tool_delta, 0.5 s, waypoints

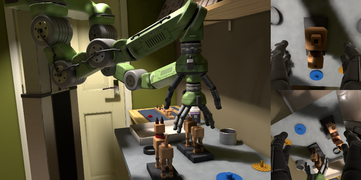R 162 165 730, 0 100 0, -97 0 22, 126, tips 18 -74 147, 18 74 147, -18 74 147, -18 -74 147. L 223 316 978, 0 100 2, 97 0 23, 126, tips 18 72 147, 18 -73 147, -18 -73 147, -18 73 147. Base. Camera 436, -1 16 99, 100 5 0

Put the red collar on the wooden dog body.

L505502481500500499482t500488499i500511500m500511500r500488500 B500500500
